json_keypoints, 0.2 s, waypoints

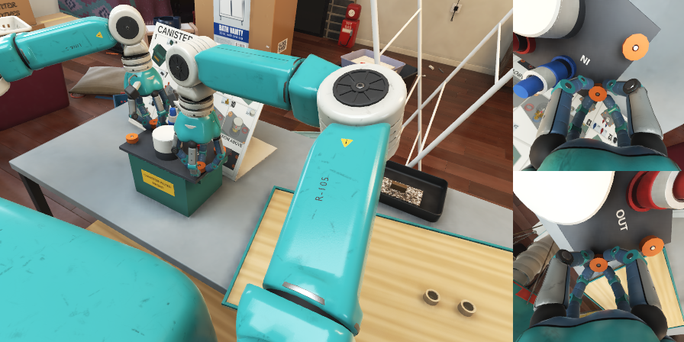R 456 -12 137, -1 1 -100, 24 -97 -1, 23, tips 0 -18 123, 18 0 122, 0 19 123, -18 0 123. L 557 159 137, -3 -17 -99, -93 36 -3, 23, tips 0 17 123, 18 0 123, 0 -19 123, -18 0 122. Base. Camera -12 -280 566, 74 23 -63, 35 -94 6
{"right": {"points": [456.5, -12.8, 257.0, 450.8, 9.1, 137.2, 460.9, -32.8, 136.8], "thumb": [0.0, -17.9, 122.8], "index": [18.5, 0.0, 122.3], "middle": [0.0, 18.5, 122.6], "ring": [-18.1, 0.0, 122.8]}, "left": {"points": [560.4, 178.9, 255.4, 536.6, 166.5, 136.5, 576.6, 151.1, 137.8], "thumb": [0.0, 17.2, 122.8], "index": [18.3, 0.0, 123.4], "middle": [0.0, -19.1, 122.6], "ring": [-17.8, 0.0, 122.4]}, "base": [0.0, 0.0, 0.000]}

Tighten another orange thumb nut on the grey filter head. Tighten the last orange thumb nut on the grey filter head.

{"right": {"points": [455.9, -12.5, 256.5, 439.4, 7.8, 136.8, 471.6, -30.4, 136.3], "thumb": [0.0, -21.9, 122.8], "index": [22.5, 0.0, 122.3], "middle": [0.0, 22.5, 122.6], "ring": [-22.1, 0.0, 122.8]}, "left": {"points": [561.8, 179.4, 256.7, 532.8, 156.7, 139.9, 582.2, 161.0, 137.3], "thumb": [0.0, 21.2, 122.8], "index": [22.4, 0.0, 123.4], "middle": [0.0, -23.1, 122.6], "ring": [-21.8, 0.0, 122.4]}, "base": [0.1, 0.0, 0.000]}
